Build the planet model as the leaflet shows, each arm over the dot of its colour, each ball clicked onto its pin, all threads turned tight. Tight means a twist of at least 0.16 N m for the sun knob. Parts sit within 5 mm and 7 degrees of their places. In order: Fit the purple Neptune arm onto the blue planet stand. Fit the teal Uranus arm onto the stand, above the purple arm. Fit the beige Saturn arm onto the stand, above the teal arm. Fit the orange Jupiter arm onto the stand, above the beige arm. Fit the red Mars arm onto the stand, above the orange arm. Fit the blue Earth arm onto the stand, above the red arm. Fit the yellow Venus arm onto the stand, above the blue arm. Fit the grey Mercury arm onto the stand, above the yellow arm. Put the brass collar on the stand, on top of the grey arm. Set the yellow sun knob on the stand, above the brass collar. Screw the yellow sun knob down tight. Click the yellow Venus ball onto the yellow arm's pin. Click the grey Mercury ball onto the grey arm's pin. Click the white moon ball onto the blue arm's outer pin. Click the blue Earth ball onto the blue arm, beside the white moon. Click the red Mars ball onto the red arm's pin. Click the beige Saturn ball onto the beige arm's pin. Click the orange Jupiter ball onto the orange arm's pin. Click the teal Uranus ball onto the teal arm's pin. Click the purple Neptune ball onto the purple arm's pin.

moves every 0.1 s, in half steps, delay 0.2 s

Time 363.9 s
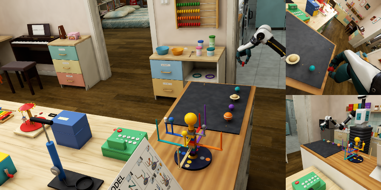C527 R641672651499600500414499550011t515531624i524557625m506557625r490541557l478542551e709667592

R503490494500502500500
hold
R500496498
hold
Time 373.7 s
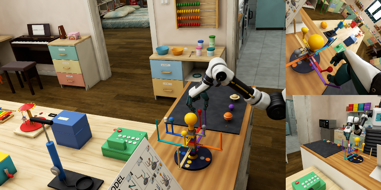C527 R547673526508600501401508510051t515512624i524580625m507578625r490540559l478541554e626668501

R504452509500508500500t500499500r500500502l500500503
R519458528500520500500r500500502l500500502
R534474549500534502500
R549490574500548502500r500500502
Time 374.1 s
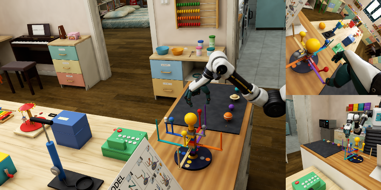C527 R548666528508600500401507514062t515508624i524585626m507586625r490540562l478540557e624666503

R561500588502558502500r500500502l500500501
R566506595502562502500r500500502
R564512593501562504500
R562516593502562502500l501499501
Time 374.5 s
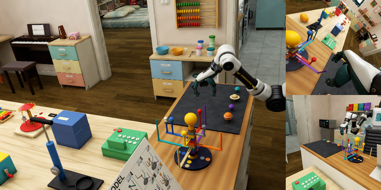C527 R562663546505600498414505551062t515508624i524585626m507586625r490540565l478540559e636667518

R562520593504564503500
R562524593504564501500
R562528593504562501500
R562530595504562501500
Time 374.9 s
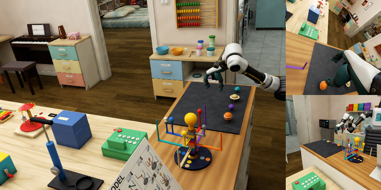C527 R575666563502600497440503580062t515508624i524585626m507586625r490540566l479539560e649664531

R562534595504562501500
R560540592504562501500
R558544594504564501500
R558548592504564499500
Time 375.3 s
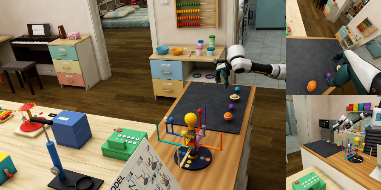C527 R592674585500600499485501599062t515508624i524585626m507586625r490540566l479539560e671649549

R560554592504562499500
R563562591505560497500
R561570586505558497500
R554582573502550498500
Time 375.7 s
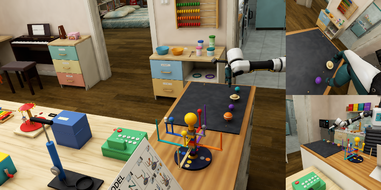C527 R607683604500600501528499596062t515508624i524585626m507586625r490540566l479539560e675644553

R542586559502540498500
R528580536503528496500
R515572517503518496500
R506552503
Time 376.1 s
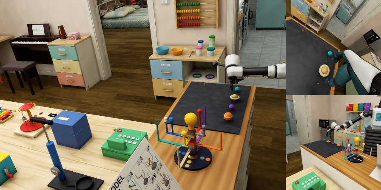C527 R616697617501600502554498584062t515508624i524585626m507586625r490540566l479539560e671650549

R501534496
R497516493
hold
R497502495500500500500
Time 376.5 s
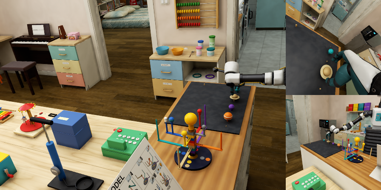C527 R618707619502600503558496581062t515508624i524585626m507586625r490540566l479539560e666656544

R497500495
hold
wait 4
R499518496
R501536496
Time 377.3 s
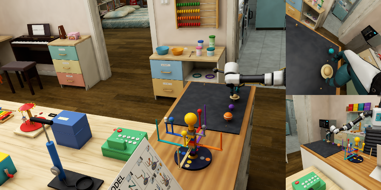C527 R618707619502600503558496581062t515508624i524585626m507586625r490540566l479539560e665657543

R501552494
R501554494
R499544494
R499528494
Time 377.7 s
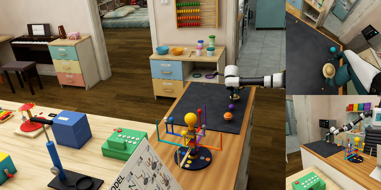C527 R618713619502600503558497581062t515508624i524585626m507586625r490540566l479539560e663659541

R499512494
R499506494
hold
hold
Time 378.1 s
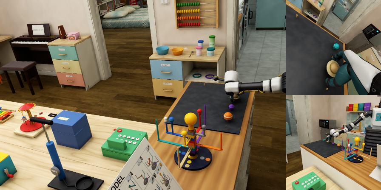C527 R618720619502600503558497581062t515508624i524585626m507586625r490540566l479539560e661661538

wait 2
R501498496
R503496496
hold
R501496496
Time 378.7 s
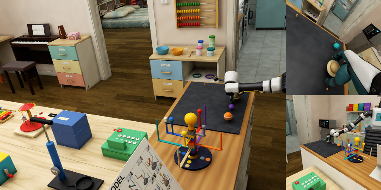C527 R618720619502600503558496581062t515508624i524585626m507586625r490540566l479539560e661661538

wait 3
Rt500506500i500496499m499495500
hold
Ri500495500m500495500
Rt500504500i500495500m500495500
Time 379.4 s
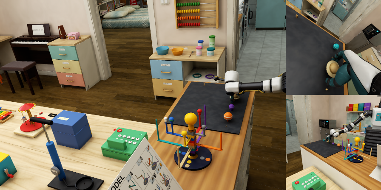C527 R619720619502600503558496581060t515509624i524584625m507585625r490540566l479539560e661661539

Rt500504500i500495500m500495500
Rt500504500i500495500m500495500
Rt500504500i500496500m500495500
Rt500504500i500496500m500495500
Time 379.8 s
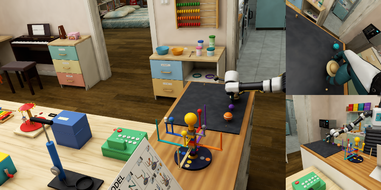C527 R619720619502600503558496581047t515515624i524577625m506578625r490540566l479539560e661661539

Rt500499500i500501500m500495500
Rm500495500
Rm500495500
Rm500495500
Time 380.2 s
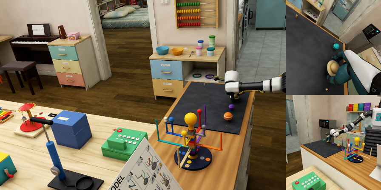C527 R619720619502600503558496581041t515517624i524575625m506572625r490540566l479539560e661661539

Rm500495500
Rm500495500
Rt500507500i500498500m500499499l500500499
Rt501513498i500495499m500497498r500500497l500500498
